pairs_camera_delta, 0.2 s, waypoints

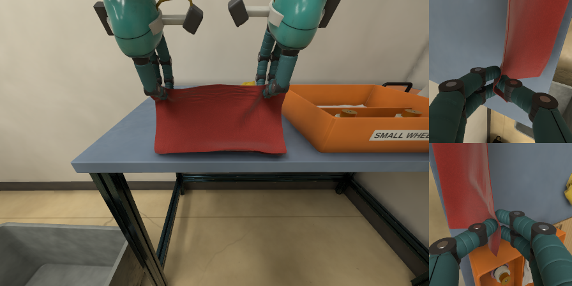R 100 -106 299, 0 49 87, -1 -87 49, 0, tips 0 -12 144, 12 1 146, -12 2 147. L -99 -97 300, -1 49 87, 1 87 -49, 0, tips 0 2 146, 12 -8 148, -12 -7 146. Base. Head 0 32. Camera 201, 0 -85 -53

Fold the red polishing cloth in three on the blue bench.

R: position x=+1 y=+1 z=+7 rotation rx=+0.2 ry=-0.1 rz=+0.1 thumb thumb_x=+0 thumb_y=+10 thumb_z=-5 index index_x=+0 index_y=-11 index_z=-6 middle middle_x=+0 middle_y=-11 middle_z=-6 | L: position x=-1 y=+1 z=+7 rotation rx=+0.1 ry=+0.0 rz=+0.0 thumb thumb_x=+0 thumb_y=-15 thumb_z=-8 index index_x=+0 index_y=+16 index_z=-7 middle middle_x=+0 middle_y=+11 middle_z=-5 | base forward=+0 left=+0 turn_left=+0.0 | head pan=+0.1 tilt=+0.0
